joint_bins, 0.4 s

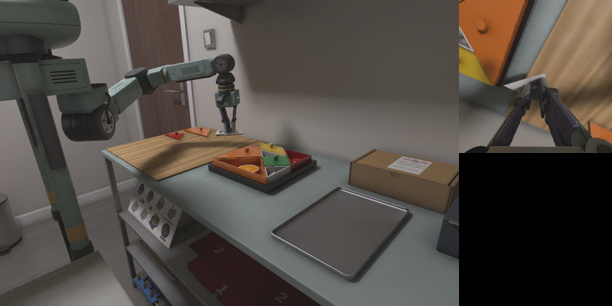R joints -46 103 80 104 78 95 91, 716 -64 109, 7 1 -100, -48 88 -2, 13. Torso joints 619. Base. Camera 29 -857 369, 61 72 -33, 75 -66 -6

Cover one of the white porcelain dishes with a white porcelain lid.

180 132 135 115 134 125 88 0 129 128 128 128
